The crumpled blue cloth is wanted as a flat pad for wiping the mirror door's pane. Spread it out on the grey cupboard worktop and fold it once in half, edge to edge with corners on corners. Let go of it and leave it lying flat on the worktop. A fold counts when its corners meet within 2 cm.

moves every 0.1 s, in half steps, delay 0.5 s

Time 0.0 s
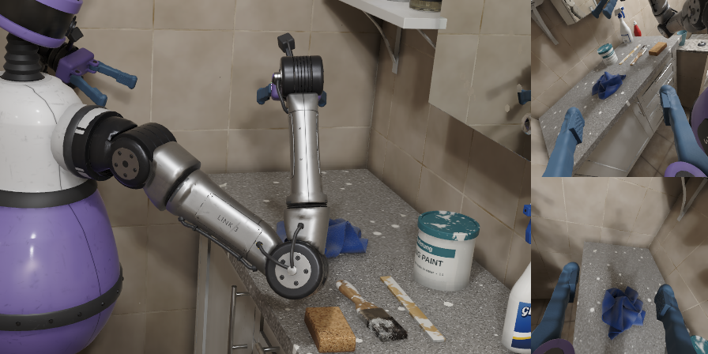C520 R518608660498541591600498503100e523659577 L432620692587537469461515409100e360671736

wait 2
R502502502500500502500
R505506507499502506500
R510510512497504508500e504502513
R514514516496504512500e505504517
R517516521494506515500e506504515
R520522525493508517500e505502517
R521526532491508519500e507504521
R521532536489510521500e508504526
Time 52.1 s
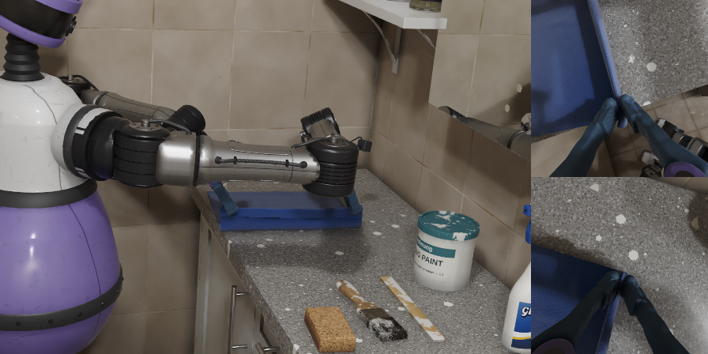C520 R560679715546588513526500403005e536628626 L492678700549587510520499402003e395634731

R489518567501496494500 L488518567499496506500
R491522559501496494500 L489524557499496504500
R492526553503496494500 L490528553499496504500
R490528549503496494500 L490532551499496504500
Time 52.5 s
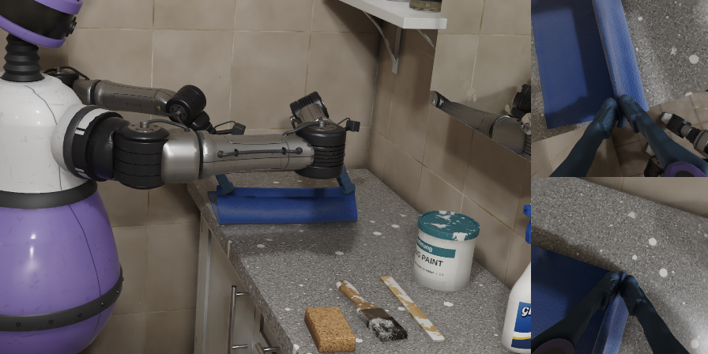C520 R557677733550585516530501404005e530626643 L488677720544589510524499403003e388633737

R491530545503496494500 L490534549499498504500
R492530541503496496500 L491532543501498504500
R494526536503496496500 L492526535501498504500
R497514520 L495516519500498502500
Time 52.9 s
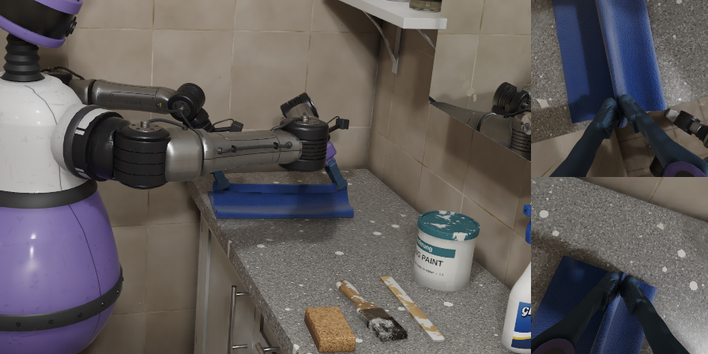C520 R555682746553583518532500405005e523629655 L486683733540591510526499403003e385635739

R499504506
hold
hold
hold
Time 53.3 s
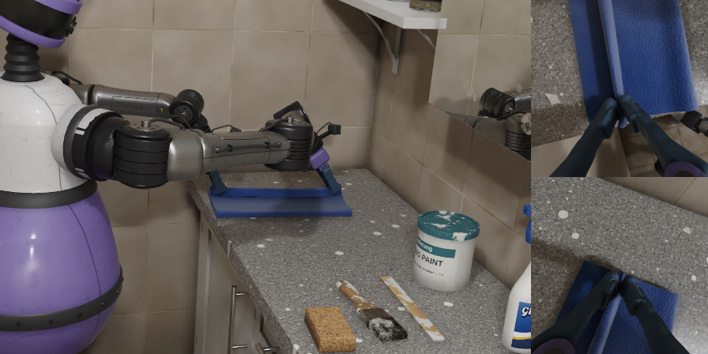C520 R553689755555581520535500406005e517633663 L484689741538592511527500404003e383637740

hold
hold
hold
hold
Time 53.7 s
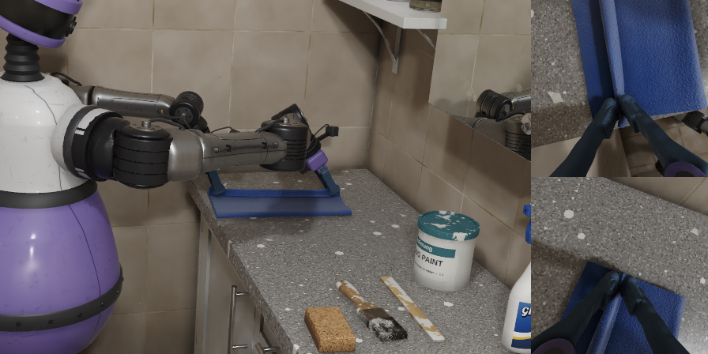C520 R553688755555581521535501406005e516633664 L484689741538592511528500404003e383638740

hold
hold
hold
hold
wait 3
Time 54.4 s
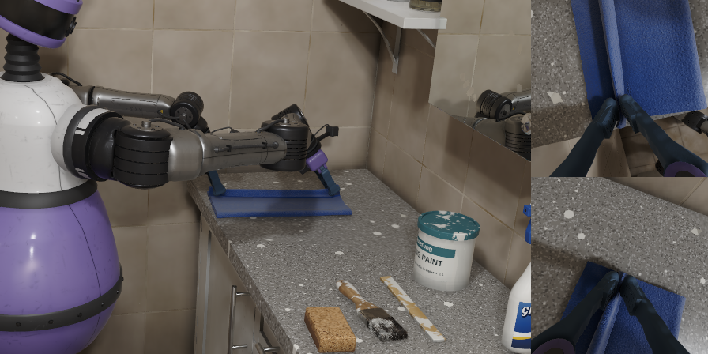C520 R553688755555581521535501406005e516633664 L484689741538592511528500404003e383638740

hold
hold
hold
hold
hold
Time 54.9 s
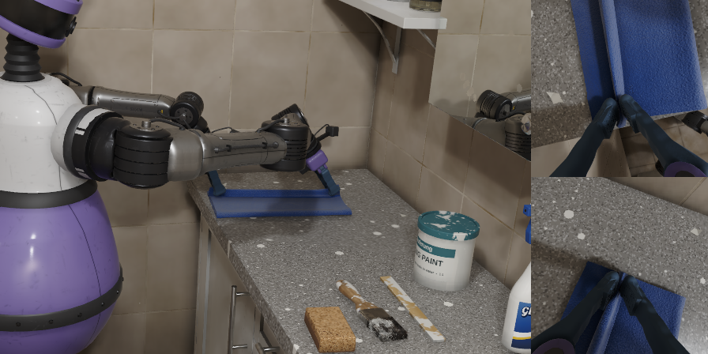C520 R553688755555581521535501406005e516633664 L484689741538592511528500404004e383638740

hold
hold
hold
hold
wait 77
